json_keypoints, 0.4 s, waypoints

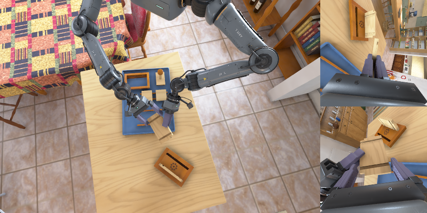R 507 285 193, 6 84 -55, 69 -43 -59, 94. L 499 358 199, 83 21 -52, 56 -20 80, 12. Base. Camera 672 434 1079, -26 -16 -95, -53 85 0
{"right": {"points": [499.5, 184.7, 259.0, 467.5, 309.5, 226.8, 545.7, 260.3, 160.0]}, "left": {"points": [399.5, 332.9, 261.4, 507.5, 355.2, 211.5, 489.9, 361.6, 186.1]}, "base": [0.0, 0.0, 0.000]}

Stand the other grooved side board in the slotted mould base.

{"right": {"points": [485.5, 146.7, 279.1, 464.2, 267.4, 235.8, 533.6, 219.1, 182.4]}, "left": {"points": [420.9, 346.4, 259.5, 519.3, 376.7, 197.1, 506.6, 380.7, 182.2]}, "base": [0.0, -0.1, 0.000]}
